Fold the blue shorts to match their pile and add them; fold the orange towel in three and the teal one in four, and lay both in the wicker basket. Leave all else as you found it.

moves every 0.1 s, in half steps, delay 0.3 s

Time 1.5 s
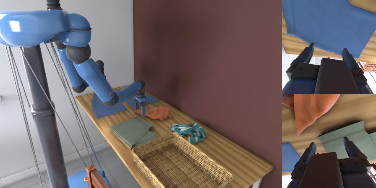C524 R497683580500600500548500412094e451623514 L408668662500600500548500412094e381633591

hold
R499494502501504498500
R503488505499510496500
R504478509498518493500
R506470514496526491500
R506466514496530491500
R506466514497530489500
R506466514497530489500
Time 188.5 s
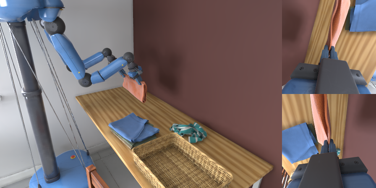C524 R502624581535589531567454558006e412604550 L471623619559580494433546442009e363603632

R573492456501494496500 L561492447501492496500
R573492456503494497500 L560492449501494496500
R570494458504494495500 L558494450503496497500
R555496466501494496500 L547496459503496497500
R538496475 L531498471
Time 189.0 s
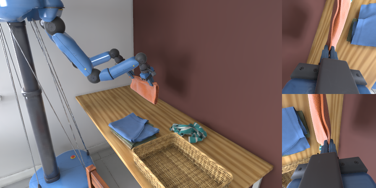C524 R523622568534587534563451561006e429595545 L489621604561579500438548439009e379591623

R520496489 L516498488501498498500
R505496497501500496500
R498496501
hold
hold
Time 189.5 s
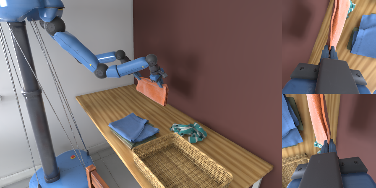C524 R535622561534587536560450562006e436588542 L499620596562578503440550438009e386584618

hold
hold
hold
hold
B500499499
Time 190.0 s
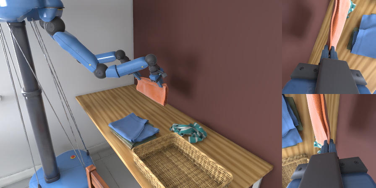C524 R534622562535586537560449562006e436589542 L498620596562578503440550438009e386584619

B501494497
B502486495
B503478492
B505471488
B506464485
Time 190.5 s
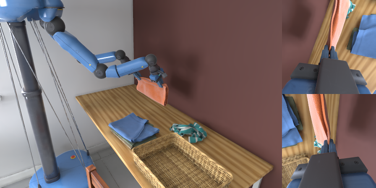C524 R535621560536586536560449562006e437589539 L499620594563578502440550438009e388584616

B506458483
B507454481
B508450479
B508447478
B508445477
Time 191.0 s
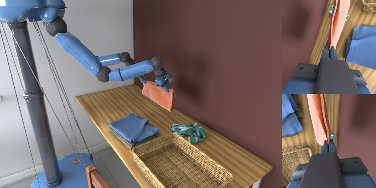C524 R546622532537586534563449559006e447589516 L512621569562578499436550441009e402584595

B508444476
R501500498500500500500 B508443476
B508443476
R498498499 B508445477
B508449478
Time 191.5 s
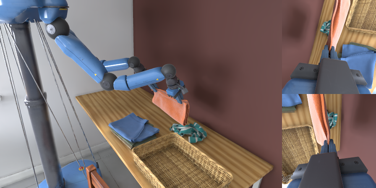C524 R558622488540586531568449553006e459588480 L528620528562578493432550447009e422584563

B507453480
B506457482
B505463485
B505469487
B504475490
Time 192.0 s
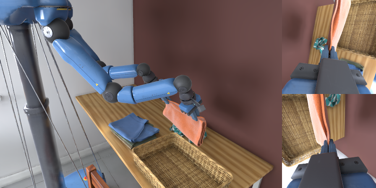C524 R567622445542586527572450547006e467588447 L540621487562578489427550453009e436584533

B503483493
B502491496
R498496506500502500500
hold
hold
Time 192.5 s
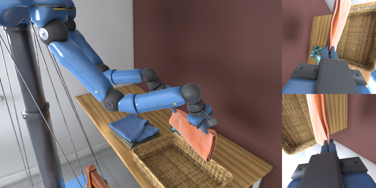C524 R569622424543586526574449544006e469588432 L544621467561578486426550456009e442584519

hold
hold
hold
B500500500
hold
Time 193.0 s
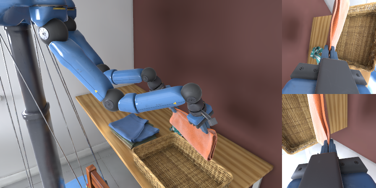C524 R569621425543586525574450544006e469588433 L544620468561578486426550456009e442584520

L499498504500500500500
R499498504 L497500503
R499508502e500510500 L498508501e500510500
R499520498e500522500 L498520499e500524500
R499532498e500534500 L501532498e500534500
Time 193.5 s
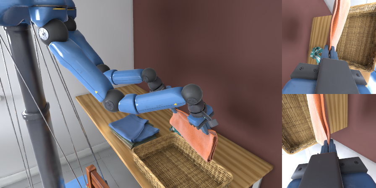C524 R569622424543586526574450544006e469588433 L544621467561578486426550456009e442584519

R501540498e500540500 L501540498e500540500
R502550501e500542500 L500548500e499542502
R499550502e498542499 L499548502e499542502
R498542501e500540500 L499542502e499542502
R500538500e500540500 L498538501e500542500
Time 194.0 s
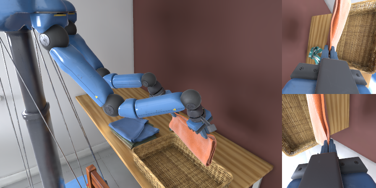C524 R569631424543586526575450544006e469598433 L544629467561578486426550456009e442593519

R501538498e500540500 L498538499e500542500
R500538500e500540500 L498540499e500542500
R500540500e500540500 L500540500e500540500
R500536500e500540500 L500536500e500540500
R498540499e500540500 L499538502e500542500
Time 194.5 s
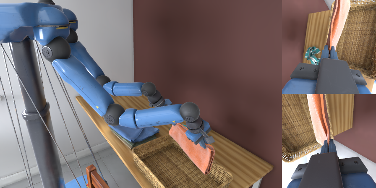C524 R569643424543586526574450544006e469609433 L544642467561578486426550456009e442604520

R498540499e500540500 L498540501e499542502
R498538499e500540500 L498540499e500540500
R500536500e500540500 L498538499e500540500
R500538500e500540500 L500536500e500540500
R500538500e500540500 L500536500e500540500
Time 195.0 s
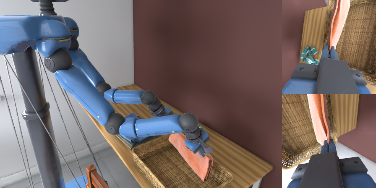C524 R569654424543586526574450544006e469620433 L544653468561578486426550456009e442616520

R500536500e500540500 L499536502e500540500
R500532500e502538499 L498532501e500540500
R500522500e502534499 L498524499e500536500
R500512500e502520499 L498512499e500522500
L500502500
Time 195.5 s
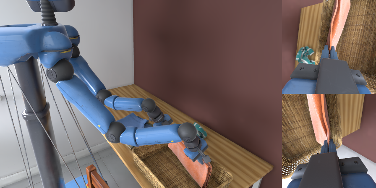C524 R569665424543586526574450544006e469632433 L544664468561578486426550456009e442627520

R498498499
hold
hold
hold
hold
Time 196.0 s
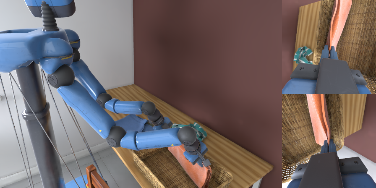C524 R569667424543586526574450544006e469634433 L544666467561578486426550456009e442629519

hold
hold
hold
hold
hold
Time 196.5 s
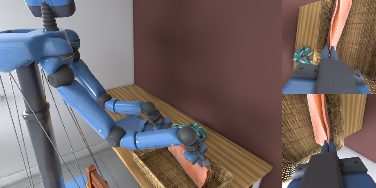C524 R569667424543586526574450544006e469634433 L544666467561578486426550456009e442629519

hold
hold
hold
R503506505499500502500 L501506504499502502500
R508514508499500504500 L504514509499502504500
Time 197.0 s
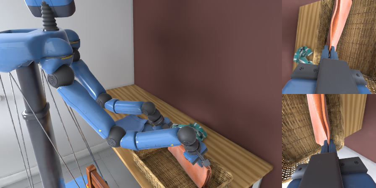C524 R569667424543586526574450544006e469634433 L544666467561578486426550456009e442629519

R509522511496500507500 L505522512496500505500
R506530510493500509500 L504532509495500509500
R494534500495500509500 L491536502497500510500
R482532489496500507500 L480532490497500510500
R474528482496500505500 L473528484498500508500
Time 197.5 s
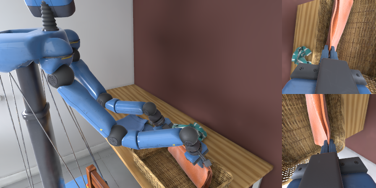C524 R571671426540589524576454546006e472632434 L545670469558580484424547454009e443629521

R469524483496502505500 L469524483498500508500
R469522483496502505500 L469522485498500508500
R471524484496500507500 L471522486498500508500
R473526484496500507500 L471526484498500508500
R471528484496500507500 L471528484498500508500
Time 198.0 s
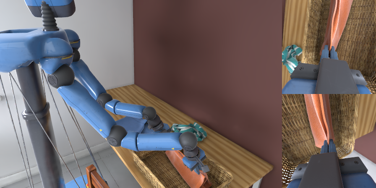C524 R565680423534592521579460547006e468635434 L539679466552583483421540453009e441630520

R471526484495502509500 L471526484497500510500
R473526484493502509500 L471528486497500512500
R473528484493500509500 L473528486497500512500
R473528484493500510500 L473528484497500510500
R473528484493500510500 L473528484497500510500
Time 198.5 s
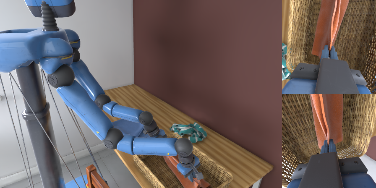C524 R557687419528595517581467548006e465638433 L531686461546587481419532452009e439631519

R473526484495500509500 L473526486497500512500
R479522486496500507500 L479520488497500510500
R484514489496500505500 L484514491498500506500
R491506495 L490508497499500504500
hold
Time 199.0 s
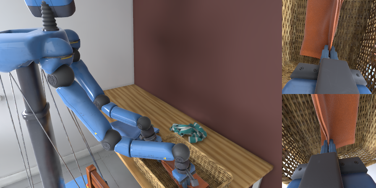C524 R550695414520597512583477550006e463640433 L524694457538590479416523450009e438631517

R500500500
hold
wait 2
L498500499
hold
hold
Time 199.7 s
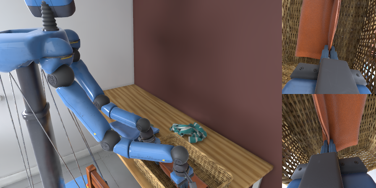C524 R549696414519598511584478550006e462640433 L523695456536591478416522450009e438631517

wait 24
R499500498497500503505 L498498499499500502510
R495498496497500503516 L496498499497500503514
R495496496 L494496498
R495498496499500504527 L494498498499500502525
R494498498 L495496496499500502500
R494498498498500501513 L495496496499500504511
R494498498498500501500 L495498496
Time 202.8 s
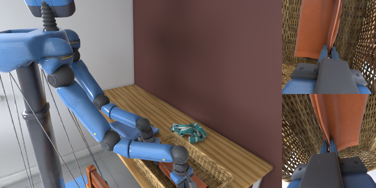C524 R548696413517598510584480551025e462640433 L522695456535591477416520450029e438632517

R495494496499500504500 L493494496498500501503
R490482493496500505500 L487484494496500505500
R484468491493500509505 L484470491495500509500
R483450493495500509500 L484448491495500509500
R486432492 L485432494496500505500
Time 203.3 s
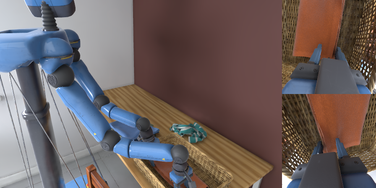C524 R546695412514599509585484551045e462640433 L520694455533591476415517449048e437632517

R489424495 L491426495498500499500
R494426498502502499500 L496426499501500496503
R503438505504508501500 L503430511500492500500
R507452510505514505500 L513438527499484504500
R513466518504516509500 L523450544496482505500
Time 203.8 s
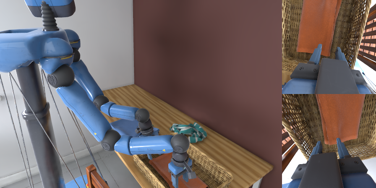C524 R543678410510599506585488551050e464639432 L517677453529592473415512449048e437633517

R518476524503516511500 L528460556494482507500
R521482527502516509500 L528470562496484507500
R521484529502514509500 L530474564496486505500
R520486526502514509500 L529478566496484505500
R520486526502514507500 L528484568496484505500
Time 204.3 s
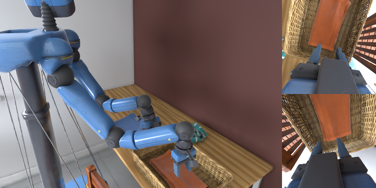C524 R546667414505600508592492539050e471633433 L522663464529592475423507437051e441631521

R519486528502514507500 L528488568496484505500
R519484528502516507500 L527494572496482505500
R519482528503516503500 L527498572499480504500
R519482528506514502500 L525500574501480504500
R517484530506514502500 L525500574503480505500
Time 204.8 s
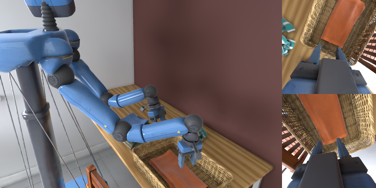C524 R551664422498600510597499525050e478626435 L530658483528593476433501426051e446631530

R517484530504514499500 L525502574503480505500
R517484528504512499500 L522504575503480505500
R517484528504512499500 L520506574503480503500
R517484530504514499500 L520506574503480503500
R515486529504514501500 L519508574503480505500
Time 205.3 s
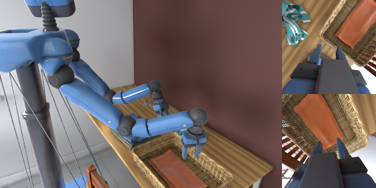C524 R557659430499599514599500511050e482621437 L537658503528594482449499414051e449631537

R513488527504512501500 L519510574503480505500
R513488527504512499500 L519514574503480503500
R513488529504512499500 L517518573503480503500
R511488528504512501500 L515520571501482502500
R509492521502510501500 L511516555501486502500
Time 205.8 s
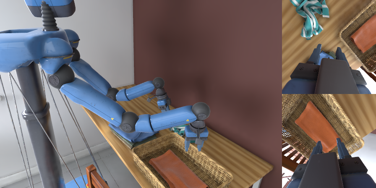C524 R561655438500598518600500499050e485618440 L542661524527596490467499406051e452629545

R506494514502508499500 L507512540501490502500
R502496507 L503506519
R499498502500500500500
hold
hold
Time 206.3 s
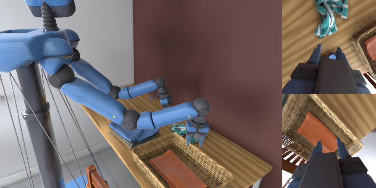C524 R564653444502598521599500489050e486617441 L546666540525597495480500402051e454628550

hold
B504501504
B511503509
B518505514
B522506518
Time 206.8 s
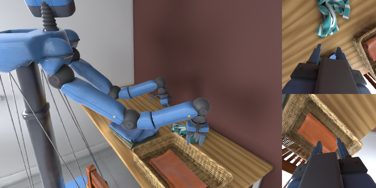C524 R564653444502598521599500489050e487617442 L546666540526597495480500402051e454629551

R507504504 B523506520
B521506518
B517505514
B510503509
L495494496
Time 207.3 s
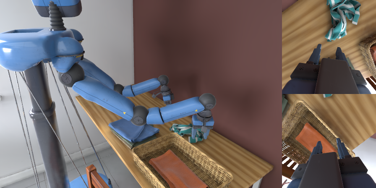C524 R577654462501598521600500496050e501617455 L553666556526597496486500401051e461629561

hold
hold
hold
hold
hold
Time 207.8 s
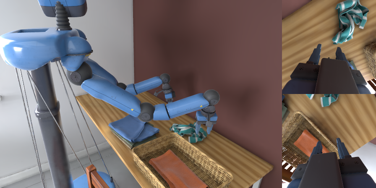C524 R581653467500598521600500498050e503617458 L554665561526597497488500401051e462629564

hold
hold
hold
R495502509498504499500 L496510493501498498497
R493508523496508501495 L491524487499496496500
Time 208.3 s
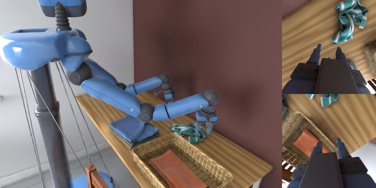C524 R581653468500598521600500498050e504617458 L555666562526597497488500401051e462629564

R492512537496512501500 L487538482500494494500
R487514544494516500492 L486548477500492494493
R486514548491516502500 L483552472500492494500
R486514548491516502495 L483552470500492492497
R486516548494516500500 L483552470498492491500
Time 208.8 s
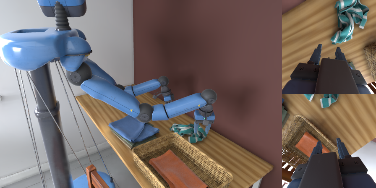C524 R579655473501598518600500491050e501620463 L553672558529596498492500400042e457634562

R487516546494516500500 L483550472498492491500
R489512538493514502500 L487540480500494494500
R492508527496510501500 L492528485499496496500
R496502513 L496514493
L497502497500498500497
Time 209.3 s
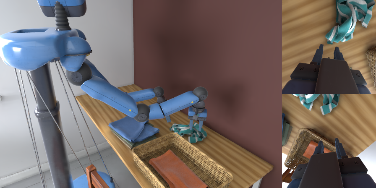C524 R576660487503599510597500475040e498624471 L548687550536593500500500400038e447641558

L498498499500500500497
hold
hold
hold
hold
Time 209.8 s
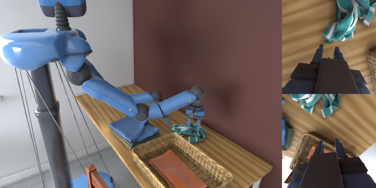C524 R575660489503600509596500472040e497624472 L547689549538593500501500400036e446642558

hold
Re504506501 L500498500e502510499
Re506514502 Le502520499
Re508520502 Le504526499
Re508520502 Le504526499
Re508518502 Le504524499
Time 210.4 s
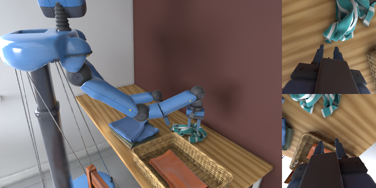C524 R575661489503600509596500472040e498626472 L547689549537593500501500400035e446644558

Re506514502 L500500500e504518499
R498500499 Le502510499
hold
R500500500
hold
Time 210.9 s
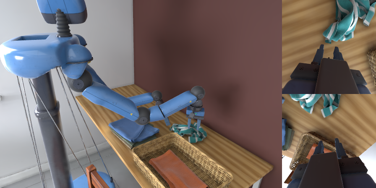C524 R575660489503600509596500472040e499630473 L547689549537593500501500400035e447650558

hold
R497502510500506500500 L495496505
R495508519499512502500 L490492512501498498500
R489514530498520501500 L484488520501496496500
R487518538498524501500 L480488528
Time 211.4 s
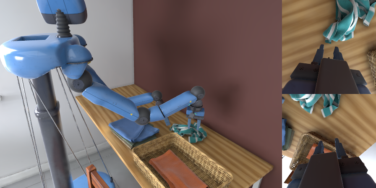C524 R575661490503600509596500470040e499630473 L547689549537593500501500400035e447650558

R486522542498526501500 L476486533501496498500
R487526540498526501500 L474486532501496496500
R487530540498526501500 L472486534
R487530540498526499500 L471486537501496498500
R487530540500526500500 L470486539
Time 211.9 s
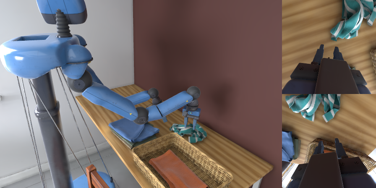C524 R572666500503600506587500450040e496633478 L541685557540591502505500400035e441654561

R485532539499526502497 L468488541501496498500
R482536543499526504500 L465486542501494496500
R478540548499526504500 L460486545501494496500
R478542548501526504500 L459486549501494498500
R479546544501526504500 L458486553501494498500
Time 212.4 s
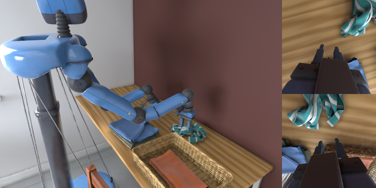C524 R568676511502600503571501430040e493635484 L532681568543590504508501400035e433658565

R483548537501526504500 L456486554501494498500
R487548530499524504500 L456488554501492498500
R494550521499516504500 L458490554501492498500
R499550510501508502500 L459492555500494500500
R503542505 L469494545500494500500
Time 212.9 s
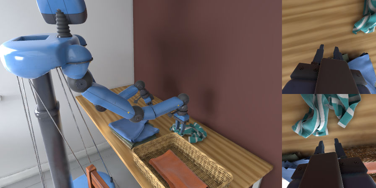C524 R563689523499600503551503414037e490635489 L520678583545589507515501401035e424662568

R503530503 L479494531
R502514501 L487498515
L496498505
hold
hold
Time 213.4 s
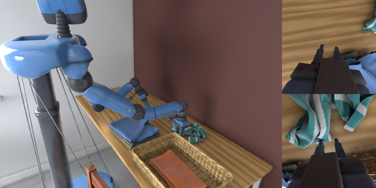C524 R563699525497600503548504412037e492634490 L513676593545589509519500402035e419663571

R500504500
R500508500
R500514500
R499518502
R501514502
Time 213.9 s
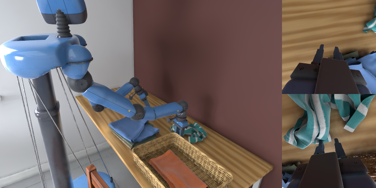C524 R563700524498600503548504412037e492634490 L513676593545589509519500402035e419663571

R502508501500500500494
R499504502
R499504502500500500489
R499504504500500500500
R496504505500500500484
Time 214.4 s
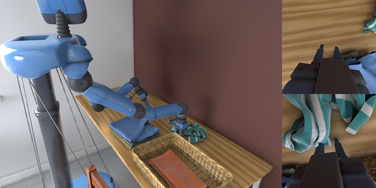C524 R563703525498600503548504412037e492632491 L513676593545589509519501402035e419663571

R497502503
R497504503500500500493
R497504503
R497502503500500500496
R496504505
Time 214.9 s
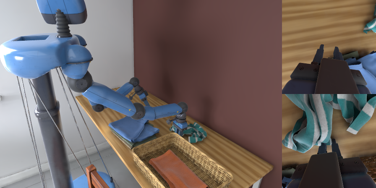C524 R563703526498600503548504412014e492633491 L513676593545589509519500402035e419663571

R497504503500500500497
R495502503 L500500500
R495502505499500502495
hold
R497502503
